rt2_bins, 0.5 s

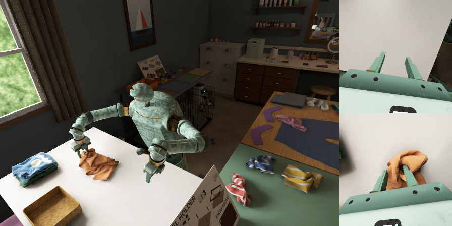R 592 -237 54, 0 -15 -99, -99 10 -2, 42. L 574 364 182, 1 -31 -95, -100 -4 1, 55. Base. Camera 1071 877 920, -69 -53 -49, -58 81 -6

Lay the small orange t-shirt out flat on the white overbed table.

0 128 122 139 131 125 112 127 127 107 124 133 120 103 127 128 128 128
